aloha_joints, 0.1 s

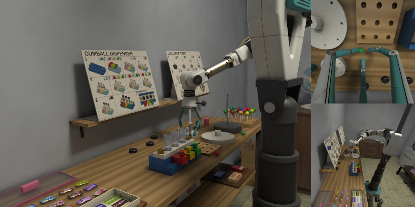R joints 71 46 -104 104 70 -68 -7, 526 -214 851, 0 0 -100, 34 94 0, 36, tips 0 -24 200, 21 13 199, -21 12 199. Torso joints 501. Base. Camera -307 808 1235, 72 -68 -16, -69 -72 -4
[1.246, 0.804, -1.809, 1.810, 1.215, -1.179, -0.118, 0.20, 0.000, -0.024, 0.200, 0.021, 0.013, 0.199, -0.021, 0.012, 0.199, 0.501, 0.000, 0.000, 0.000]

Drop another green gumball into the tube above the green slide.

[1.226, 0.799, -1.816, 1.777, 1.200, -1.155, -0.134, 0.20, 0.000, -0.024, 0.200, 0.022, 0.013, 0.199, -0.021, 0.013, 0.199, 0.501, 0.000, 0.000, 0.000]
